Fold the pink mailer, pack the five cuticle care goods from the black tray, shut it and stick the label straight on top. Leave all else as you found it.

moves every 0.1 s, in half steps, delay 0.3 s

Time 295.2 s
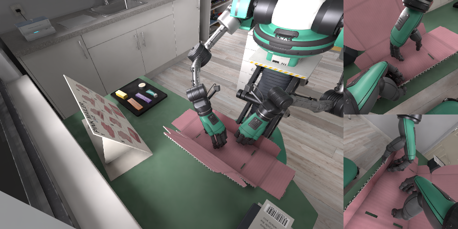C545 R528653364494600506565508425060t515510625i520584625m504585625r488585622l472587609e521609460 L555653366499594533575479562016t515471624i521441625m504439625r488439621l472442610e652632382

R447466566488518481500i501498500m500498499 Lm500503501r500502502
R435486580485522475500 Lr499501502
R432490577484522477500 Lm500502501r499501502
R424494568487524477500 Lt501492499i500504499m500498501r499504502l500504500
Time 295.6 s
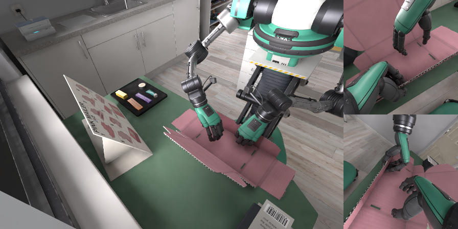C545 R521646372502600501560500420061t515510625i521585625m504586625r488585622l472587609e518607471 L554654365498595533575480563010t515473624i521448626m504447624r488448620l472447609e653632382

R417500555492528480500 L506514503t502482495i500509496m500500499
R409508538499532482500 Lt503473491i499514493m500502498r500501500
R406512525502532485500 Lt502476491i498514493m500503498r501502500
R402512515505534485500 Lt502476491i498514494m500503499r500501500
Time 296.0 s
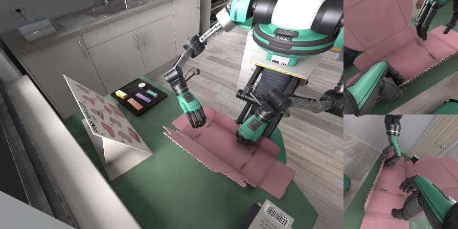C545 R509644384515598491546485413060t515510625i521584625m504585625r488585622l472587609e517608485 L554654365499595532575480562004t515469624i521451625m504449623r488453620l472449610e653632382

R402514509505532487500 Lm500503500
R410520485505526490500 Li497515493
R425526458503516494500 Lr501502499
R467524438501508499500 Lm501502499
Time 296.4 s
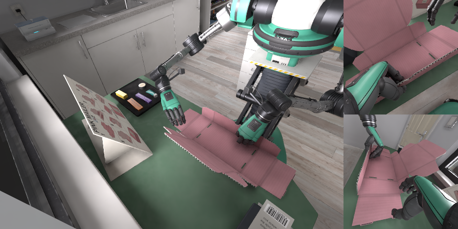C545 R490646390524596487523482404060t515510625i521584625m504585625r488585622l472587609e517607488 L555655365499595533575479562000t516466623i521452625m504452622r488454620l472451609e653632382

R508520435
R536516442 Lr500501500
R544512451
R534506469
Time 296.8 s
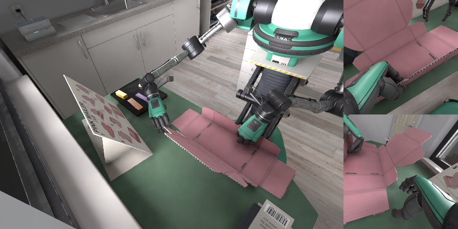C545 R479651381527595486512482402060t515510625i521584625m504585625r488585622l472587609e515605475 L554655365499594533575479562000t516466623i520453624m504452622r488455619l472451609e653632382

hold
R503500497500500500500
hold
R503498503500502500500
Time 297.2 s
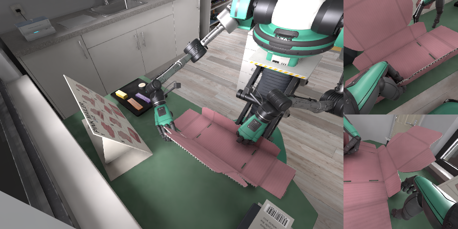C545 R485653373526595486512483402060t515510625i521584625m504585625r488585622l472587609e517607469 L554655365499594533575479562000t516466623i521453625m505452622r488454620l472451609e653632382

R520482522501510501500e495506556
R540466540501518504500e496508599
R559462543501526504500 L504512504501500499500
R565466532501532504500 Lt501476491i499513494m500503499
R569472512503536503500
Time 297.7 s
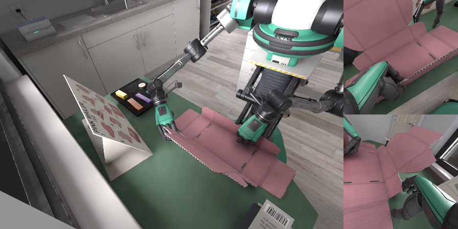C545 R487652374526596486509483402060t515510625i521584625m504585625r488585622l472587609e517607473 L554655365499594533575479562000t516466623i521453624m505452622r488455619l472451609e653632382

R567476495504536504500i501500501
R563482480504534504500
R556486467501534504500
R553494457497534506500
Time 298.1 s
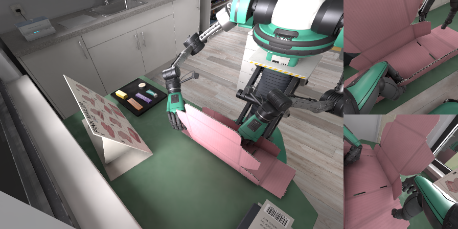C545 R499645381519597483488484402060t515510625i520584625m504585625r488585622l472587609e518607493 L555655365499594533575479562000t515466623i520453624m505453623r488454620l472451609e653633382

R544500451494534508500 L503512503m500503497
R537512446490532510500
R530518447490530510500
R518516464493520507500i501501499
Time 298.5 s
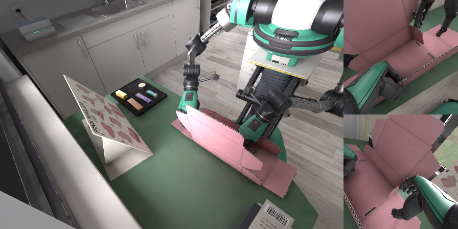C545 R510642376511597480465484408059t515510625i521583626m504585625r488585622l472587609e521611492 L555655365499594533575479562000t515466623i519453625m505453623r488455620l472451609e653633382

R505506487498506504500
R485494519506488497500i500502499
R473484544512474492500
R460484554512466489500
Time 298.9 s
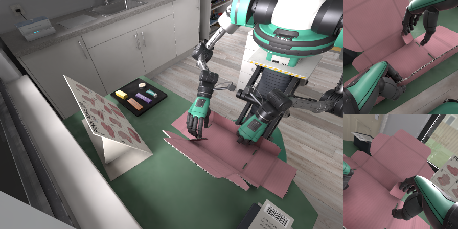C545 R516644366501596472449476417059t515510625i521583626m504585625r488585622l472587609e529620484 L555655365499594533575479562000t515466623i519453625m504453622r488455620l472451609e653633382

R457492554509462489500
R458502558505466490500i500499501
R469510570502472493500
R490512589503484497500
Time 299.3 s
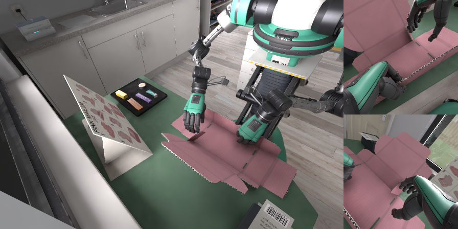C545 R512642373507597478460483410060t515510625i521585625m504585625r488585622l472587609e523614490 L555655365499594533575479562000t515466623i519453625m504453622r488455620l472451609e653633382

R512512601
R526512607504500499500
R530514606506500500500
R535514599503500503500
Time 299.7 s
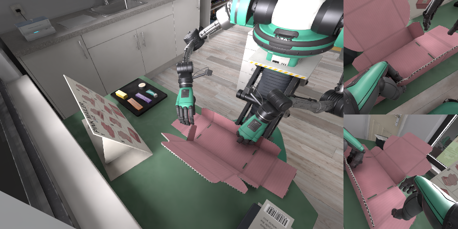C545 R507644388515597482478486404060t515510625i521584626m504585625r488585622l472587609e519604503 L555655365499594533575479562000t515466623i519453625m504453622r488455619l472451609e653633382

R545516587500498506500
R561518563497494511500
R572516534494492511500
R558508489496494507500
